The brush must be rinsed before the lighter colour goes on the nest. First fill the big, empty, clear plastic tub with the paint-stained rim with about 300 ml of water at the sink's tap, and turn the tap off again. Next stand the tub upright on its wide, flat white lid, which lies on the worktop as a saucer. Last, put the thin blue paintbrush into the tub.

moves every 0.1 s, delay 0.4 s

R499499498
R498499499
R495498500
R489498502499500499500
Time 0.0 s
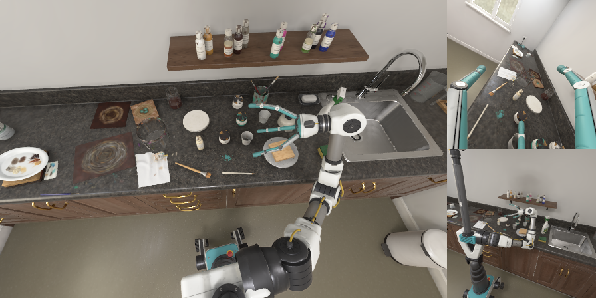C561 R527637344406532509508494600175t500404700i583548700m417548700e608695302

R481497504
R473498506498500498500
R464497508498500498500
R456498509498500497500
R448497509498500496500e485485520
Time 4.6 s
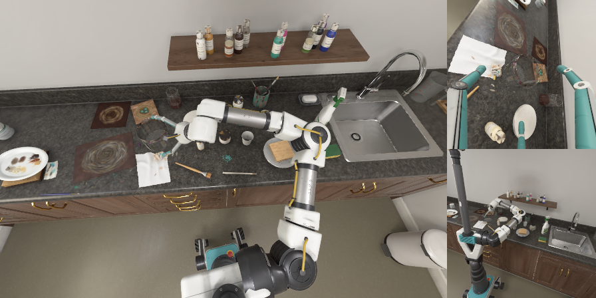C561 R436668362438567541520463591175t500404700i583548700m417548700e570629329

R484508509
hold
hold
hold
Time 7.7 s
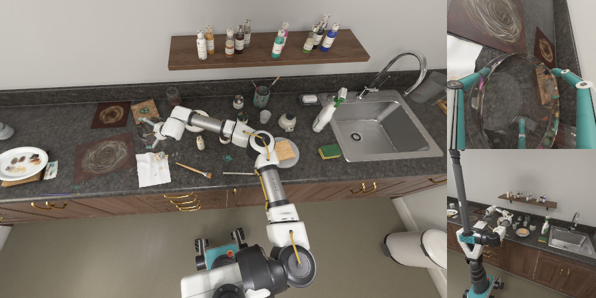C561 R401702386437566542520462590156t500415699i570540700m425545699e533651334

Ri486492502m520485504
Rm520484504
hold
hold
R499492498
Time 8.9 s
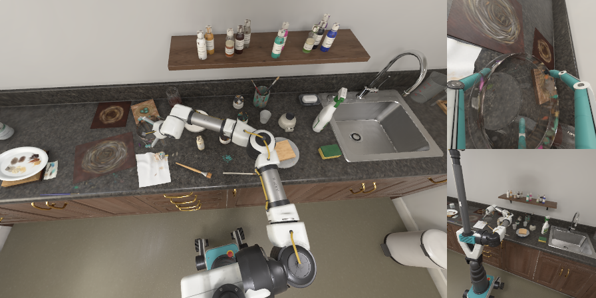C561 R401696386437566542521463590151t500416700i565539701m426544699e533647334

R535457488500503500500
R547469484500504499500
R555481482500504499500
R559488481500505499500m518483504
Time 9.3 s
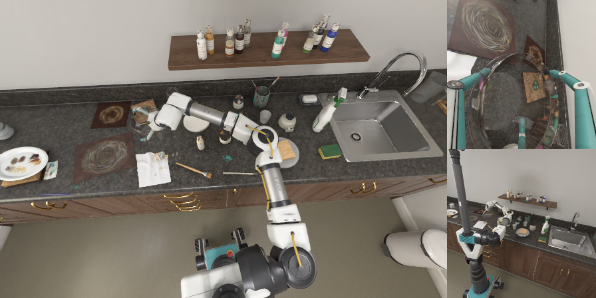C561 R403678386438566542521463590151t500416700i565539701m426544699e535637333

R560492480500505500500
R561494480499505500500
R561495480499505500500
R561495480499505499500
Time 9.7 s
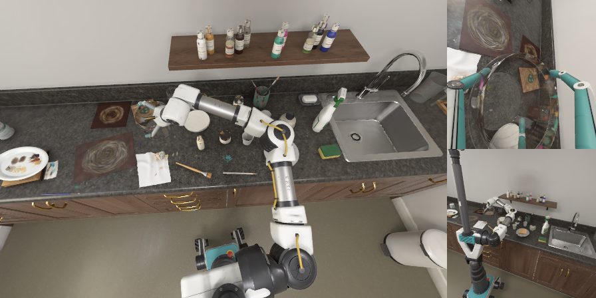C561 R416669383439566544524462589151t500416700i565539701m426544699e546632333

R560495480500505499500
R560494480500505499500e555499481
R560494479500504499500i489492502m519483504e556501478
R561494479499505499500e555501475
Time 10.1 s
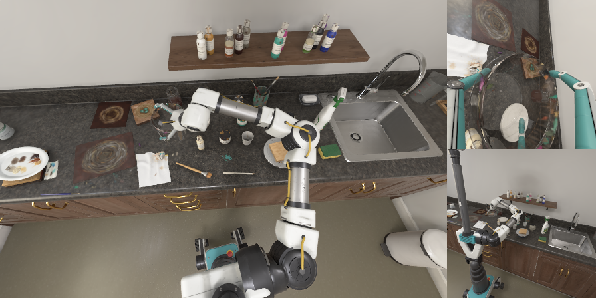C561 R438667376442566548530463588151t500416700i565539701m425544699e570630330

R561494480499505499500e555505473
R560494480499505499500e554508471
R560493480500505500500e553509467
R560495479500505500500e552511464
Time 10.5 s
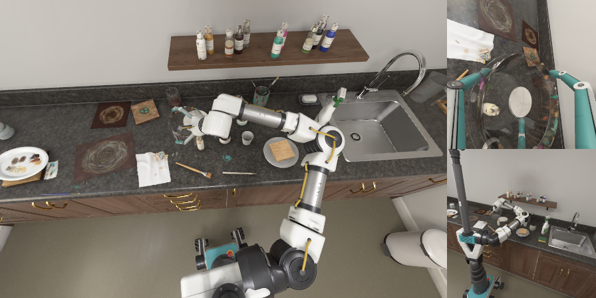C561 R456665371444566551534462586151t500416700i565539701m425544699e583629325

R560495480500505500500e552512460
R560495480499505499500
R557494481500504499500
R552495482500504499500
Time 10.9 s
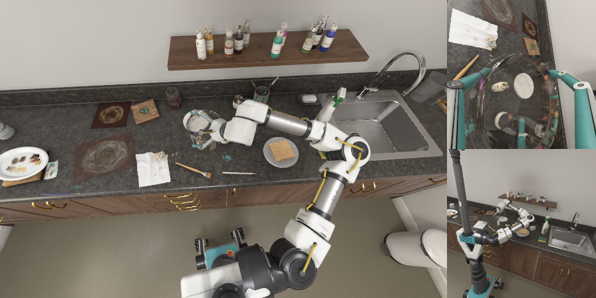C561 R476664365447566554539463584151t500416700i565539701m425544699e600631316

R542496486
R531497489500503500500
R518497493t499516503i490492502
hold
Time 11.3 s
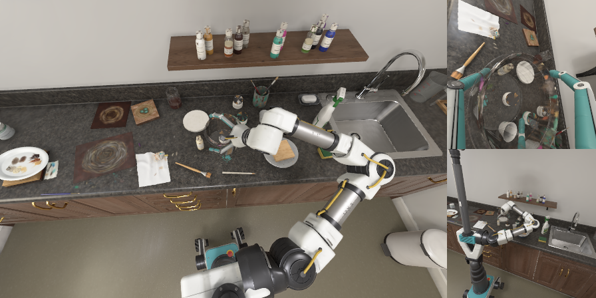C561 R496662360450566557544463582151t500416700i565539701m425544699e616635303

R501498498499500499500
hold
hold
Rt499516503i491492501
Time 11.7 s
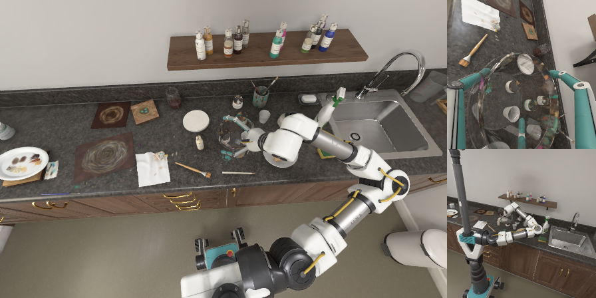C561 R508661356452565558546462580151t500416700i565539701m425544699e624639294

Rt499516503 B500499500
Rt499516503 B499496500
Rt499516503i491493502 B499491500
Rt499517503m519482504 B498485500
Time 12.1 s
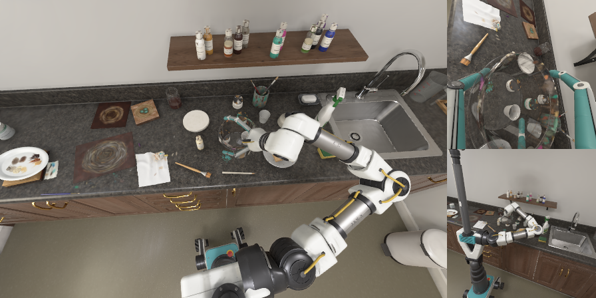C561 R508661356453566558546463581151t500416700i565539701m426544699e624639294

Rt499517503 B497479500
Rt499516503 B496474500
Rt499516503i491493501 B495470500
Rt499517503 B494466500
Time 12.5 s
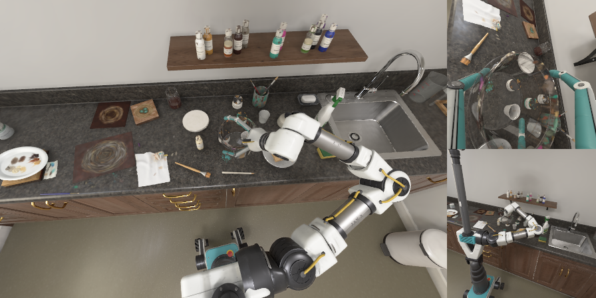C561 R509661356453566558546463581152t500416700i566538701m426544700e626639294

Rt499517503 B493461500
R499499498t499517503 B493457500
Rt499517503 B493453500
Rt499517503 B492449500
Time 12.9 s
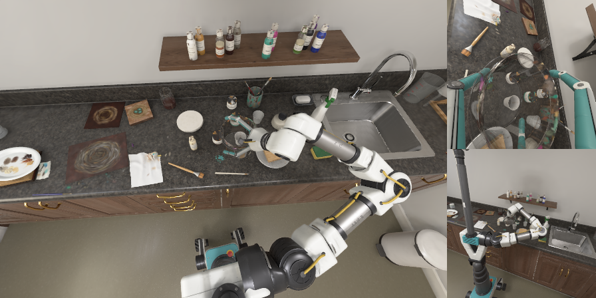C561 R510661356453566558546463581152t500416700i566538701m426544700e627640293

Rt498517503 B491445500
Rt498517503 B491441500
Rt498517503 B491438500
Rt498517503 B490436500
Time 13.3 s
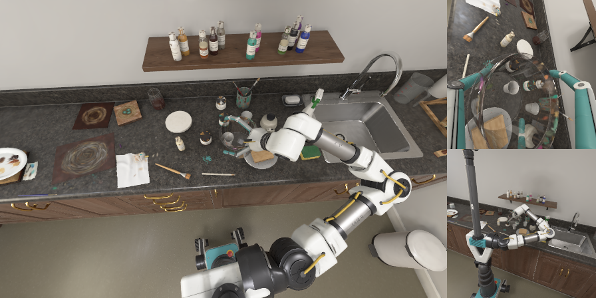C561 R510661356453566558546463581152t500416700i566538701m426544700e627640293

Rt498517503i492494502 B489434500
Rt498517503 B489432500
Rt498517503 B489430500
Rt498517503i492494501 B488428500
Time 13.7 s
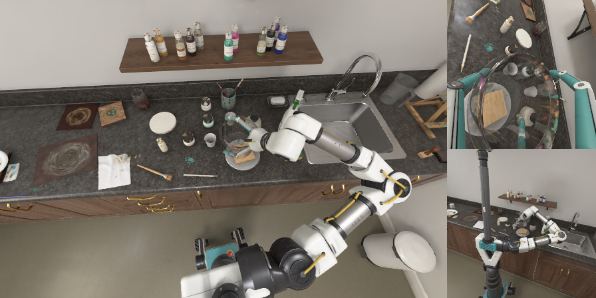C561 R510662356453566558546463581152t500416700i566538701m426544700e627640293

Rt498517503 B488427500
Rt498517503 B488426500
Rt498517503 B488426500
Rt498517503 B488426500
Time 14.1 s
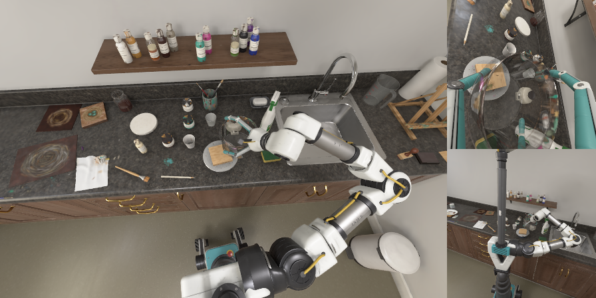C561 R510662356453566558546463581152t500416700i566539701m426544700e626639293

Rt498517503 B489427499
Rt498517503i493494501 B489428499
Rt498517503 B489429500
Rt498517503 B489430500
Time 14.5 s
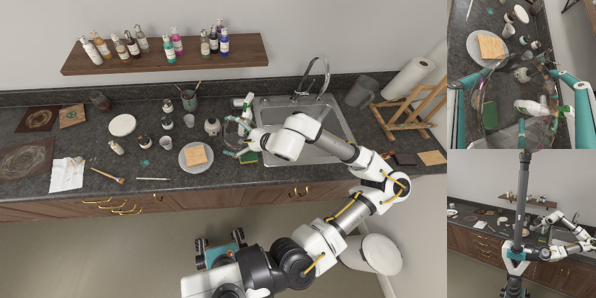C561 R509662356453566558546463581152t500416700i566539701m426544700e626639293

Rt498517503 B489432500
Rt498517503 B489434500
Rt498517503 B490437500
Rt498517503 B491440500
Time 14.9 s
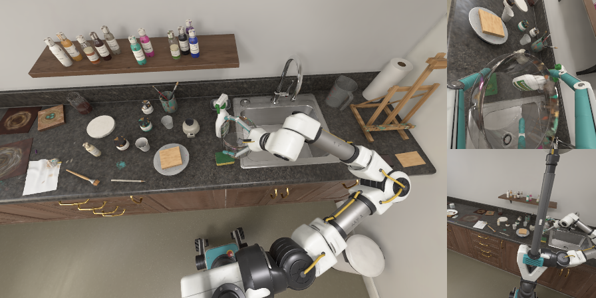C561 R509662356453566558546463581152t500416700i566539701m426544700e628639294

Rt498517503 B491443500
Rt498517503 B491446500
Rt498517503 B492450500
Rt498517503 B493454500
